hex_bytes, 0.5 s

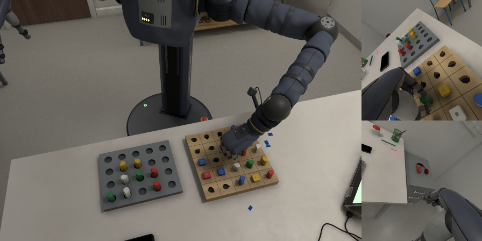R -472 464 638, 0 100 0, -30 0 -95, 96, tips 15 -12 123, 21 106 124, 4 106 125, -13 107 122, -28 104 102. L 169 734 459, 4 100 -2, 96 -3 27, 8, tips 16 -29 124, 17 -60 126, 7 -45 63, -10 -43 56, -22 -41 51. Camera 1526, 1 78 63, 100 -1 0

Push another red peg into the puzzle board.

8008008008008008000008008008008008008008008008008008008008008008007D375D66585187D5B4C707FC8538017F376D7F580080685C8038268677F6806831
